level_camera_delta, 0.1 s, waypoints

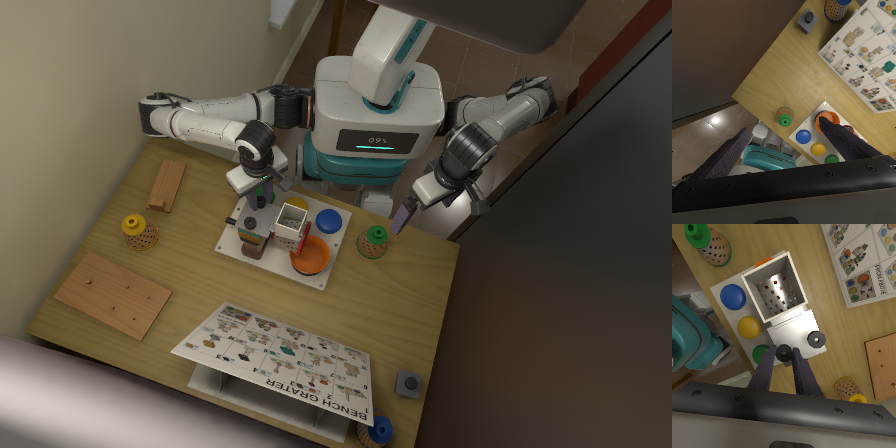R -62 965 483, 0 100 0, -78 0 -63, 29. L 294 812 397, 0 100 0, -85 0 -52, 128. Base. Camera 1171, 12 91 40, 99 -13 0

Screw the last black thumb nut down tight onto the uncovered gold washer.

R498500498500555501491 L500500500500500500500 B500500500
